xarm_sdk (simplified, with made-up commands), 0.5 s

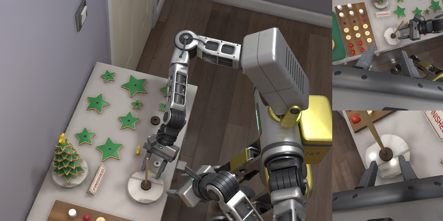R 444 78 67, 34 58 -74, 86 -51 0, 48. L 375 259 358, 43 -38 -82, -66 -75 0, 55. Base. Camera 483 806 1564, -5 -55 -84, -100 0 6
right.set_servo_cartesian([444.0, 78.4, 66.6, 179.9, -42.1, 59.6])
right.set_gripper_position(369)
left.set_servo_cartesian([375.4, 258.8, 357.9, 179.8, -35.3, -41.2])
left.set_gripper_position(427)
base.move(0.0, 0.0, 0.0)

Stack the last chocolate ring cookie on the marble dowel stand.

right.set_servo_cartesian([432.6, -45.7, 89.1, 179.9, -42.1, 54.3])
left.set_servo_cartesian([375.2, 258.2, 358.2, 179.9, -35.2, -41.3])
base.move(-0.1, 0.0, 0.0)
